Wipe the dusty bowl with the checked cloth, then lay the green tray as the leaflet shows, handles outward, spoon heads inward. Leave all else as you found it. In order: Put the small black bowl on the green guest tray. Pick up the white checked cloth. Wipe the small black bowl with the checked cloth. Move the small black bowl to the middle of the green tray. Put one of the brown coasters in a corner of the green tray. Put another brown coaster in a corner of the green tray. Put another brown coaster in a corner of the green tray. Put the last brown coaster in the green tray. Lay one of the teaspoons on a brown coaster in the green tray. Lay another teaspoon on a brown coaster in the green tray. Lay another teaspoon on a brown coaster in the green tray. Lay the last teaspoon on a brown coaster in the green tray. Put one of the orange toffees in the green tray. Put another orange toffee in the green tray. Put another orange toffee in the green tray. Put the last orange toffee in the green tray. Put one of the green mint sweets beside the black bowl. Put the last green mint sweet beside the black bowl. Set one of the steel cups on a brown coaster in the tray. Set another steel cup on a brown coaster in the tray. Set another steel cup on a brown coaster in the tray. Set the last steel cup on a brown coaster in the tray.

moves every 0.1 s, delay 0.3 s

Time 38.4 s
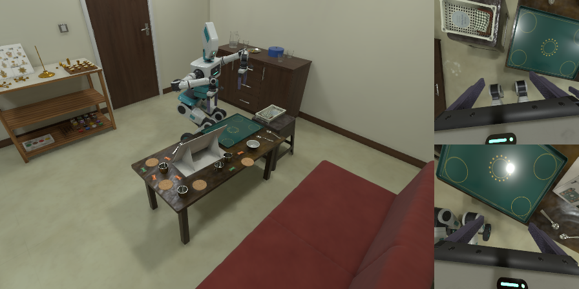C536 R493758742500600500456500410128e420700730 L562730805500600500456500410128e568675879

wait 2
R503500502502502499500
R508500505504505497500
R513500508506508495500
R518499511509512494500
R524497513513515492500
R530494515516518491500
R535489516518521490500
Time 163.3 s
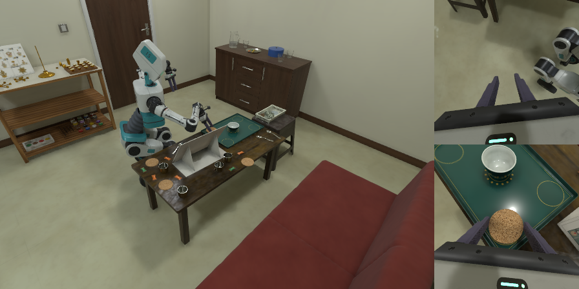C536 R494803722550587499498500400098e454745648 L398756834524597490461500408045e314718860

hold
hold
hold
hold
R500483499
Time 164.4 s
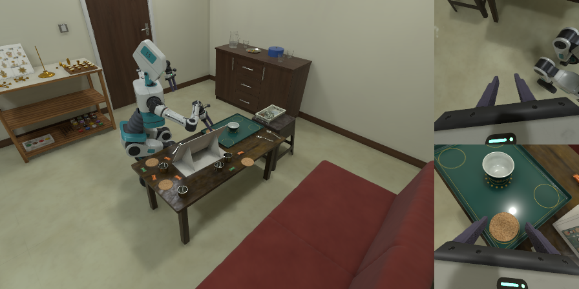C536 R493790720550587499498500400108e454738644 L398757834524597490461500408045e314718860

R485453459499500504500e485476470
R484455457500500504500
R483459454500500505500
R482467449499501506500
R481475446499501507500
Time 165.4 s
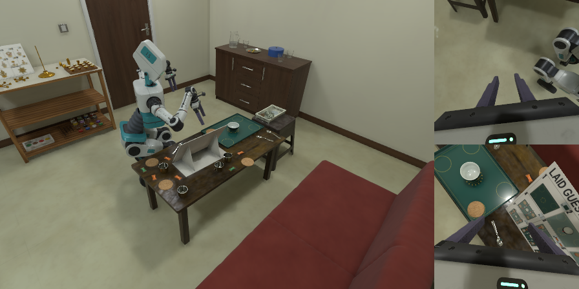C536 R474748671534594500498500400125e423719607 L398757834524597490461500408045e314719860

R473488442500500506500e438490486
R474487441500500506500e437478494
R474486442499501506500e437469501
R471485444499501505500e440466509
R468484446499500504500e448472513
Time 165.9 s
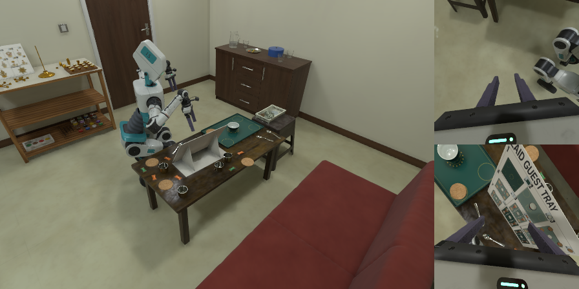C536 R457742640523597501498501400125e387712598 L398756834524597490461500408045e314719860

R466486448499500504500e461487511
R465492450499500505500
R468505451499500505500
R474518454499500504500
R482533456499500503500
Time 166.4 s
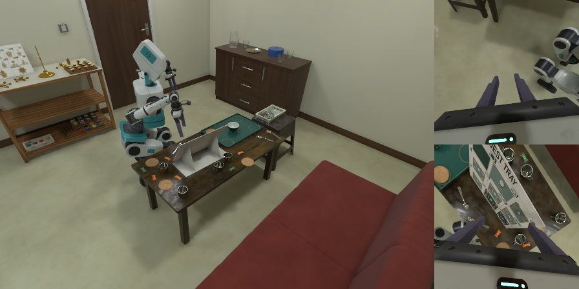C536 R440734610514599500498501400125e362702604 L398757834524597490461500408045e314718860

R489544457499501503500
R492551459499501503500
R492552460499500503500
R491553461499500503500
R491553463498500503500
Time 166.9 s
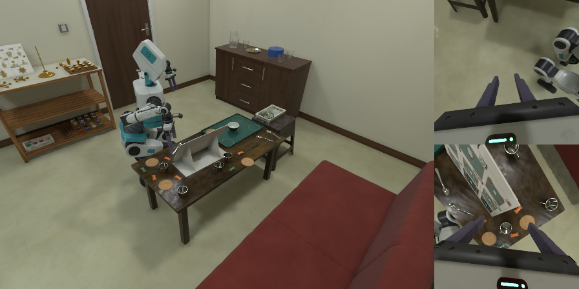C536 R427753583507600501497501400125e355709605 L398756834524597490461500408045e314719860

R490552464498500503500
R490550466
R492544472499500502500
R494535478
R496524485498499501500
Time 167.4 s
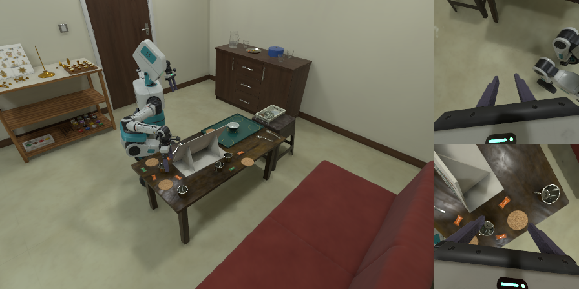C536 R421778564503600501497501400125e356717603 L398756834524597490461500408045e314719860

R498514491499499501500
R500506496
hold
hold
hold
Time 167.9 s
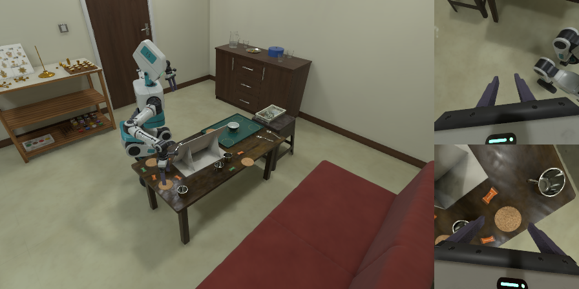C536 R418792555500600501498501400125e359721602 L398756834524597490461500408045e314718860

hold
R496519498
R493537497
R494537497e498517502
R497526499e500514501
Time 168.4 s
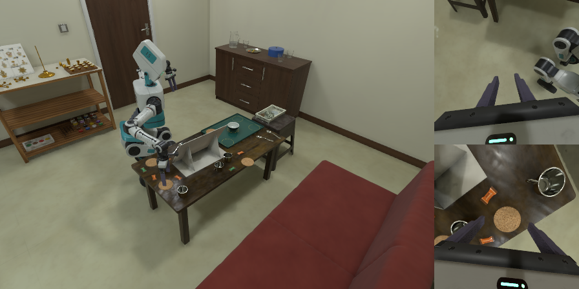C536 R418793555500600500498500400125e359722602 L398757834524597490461500408045e314718860

R498514499
R500505500
hold
hold
R500500500500500500500
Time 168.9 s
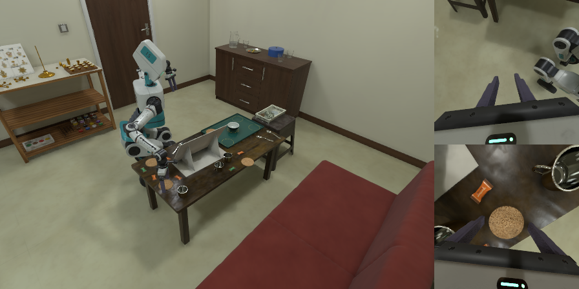C536 R415808554500600500498500400125e359727602 L398756834524597490461500408045e314718860

R500500500500500500460
R500500500500500500460
R500500500500500500460
hold
R500500500500500500460
R500500500500500500490
R500500500500500500490
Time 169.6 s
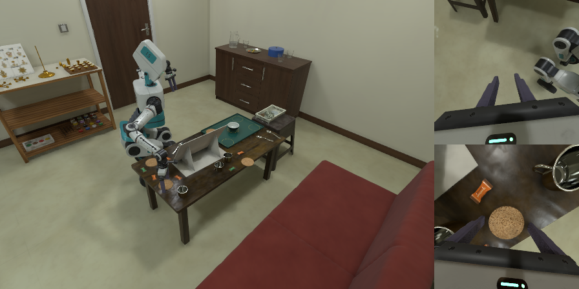C536 R416808554500600500498500400103e359727602 L398757834524597490461500408045e314718860

R500500500500500500490
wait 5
R500483500
R500465501
R500454506500499500500
R500450512500497500500
R501446519500494500500
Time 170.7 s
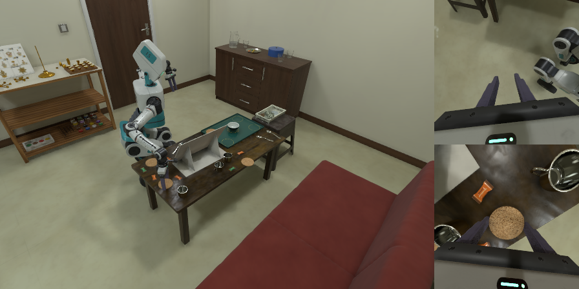C536 R416800554500600500498500400098e358724603 L398756834524597490461500408045e314718860

R501444524501491501500
R501443527501491501500e494482504
R501444529501491500500
R503448533501489500500
R505454538501487500500
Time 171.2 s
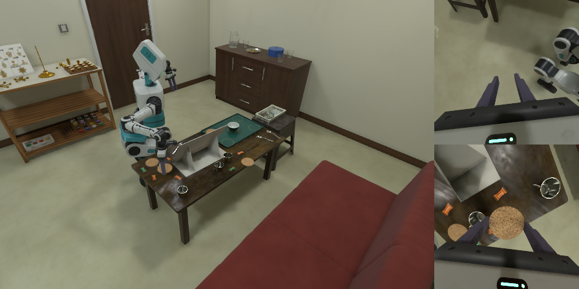C536 R416767567500600499511499401098e353713605 L398757834524597490461500408045e314718860

R508463546501484501500
R511472552501481501500
R513483557501479500500
R515492560502479500500
R518502560502482500500
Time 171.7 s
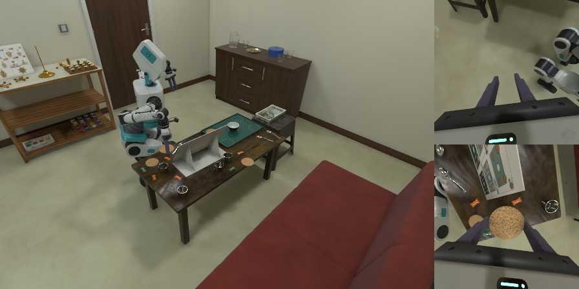C536 R420747588500600498536498407098e352705607 L398756834524597490461500408045e314718860

R521511559502484500500
R523517558502486500500
R524520557501487500500e533495491
R523521557501487500500e537490493
R524521557502486500500e547494493
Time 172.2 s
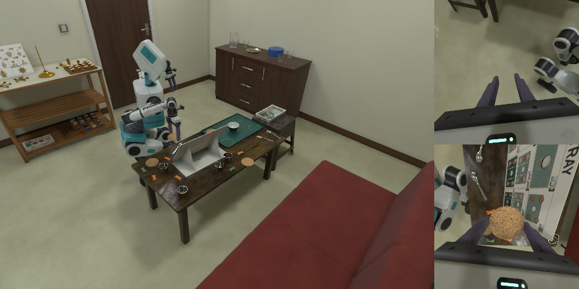C536 R431749619500600499564499424098e361704603 L398756834524597490461500408045e314718860

R526520556502486500500e559505493
R529519555501486499500
R532517553501486499500
R533514549502487500500
R529511541502489500500
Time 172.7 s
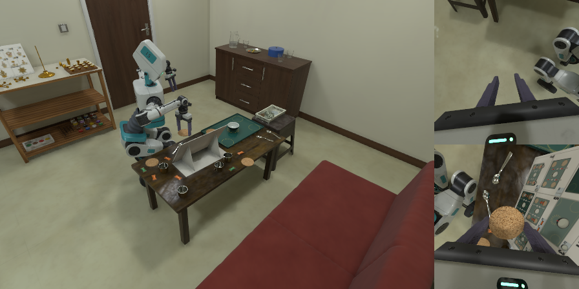C536 R445760649500600498582499443098e391704600 L398757834524597490461500408045e314719860

R524509532501491499500
R516506522500494499500
R509503513500496500500
R504501506
hold
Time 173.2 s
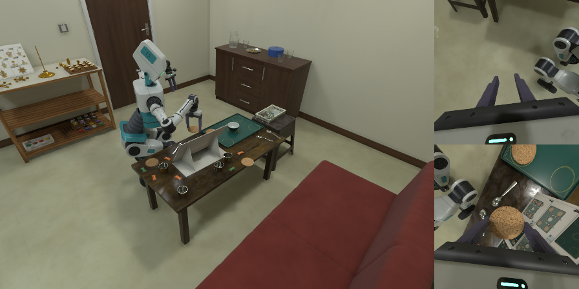C536 R459766669500600500591500459098e424722608 L398756834524597490461500408045e314719860

R501500500500500499500
hold
B500500501
B500500510
R499500500 B500500526
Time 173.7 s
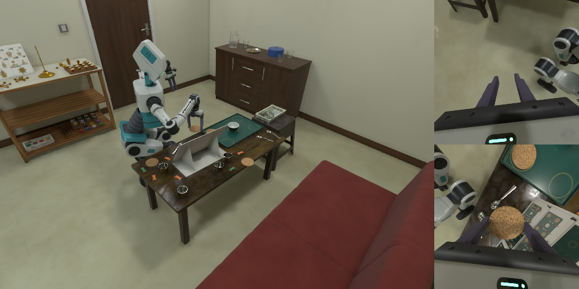C536 R461766671500600500592500461098e426724609 L398756834524597490461500408045e314719860

B500500543
R500500501 L499500501 B500500555
B500500561
L499500500 B500500561
B500500555
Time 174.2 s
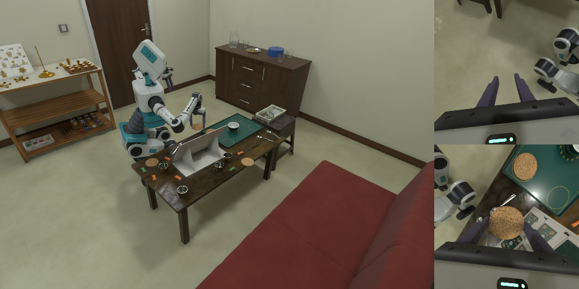C536 R466766684500600500596500472098e439724619 L384756839525597493473500404045e298719855

B500500543
L501500500 B500500526
B501500510
R500500499 L501500500 B506500501
B515500500
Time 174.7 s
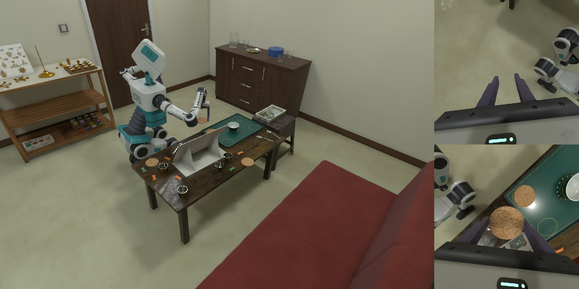C536 R472766707500600500600500491098e458724637 L363756843526596498491500400045e275719843

B526500502
B535500504
B543500505
B550500505
B556500505
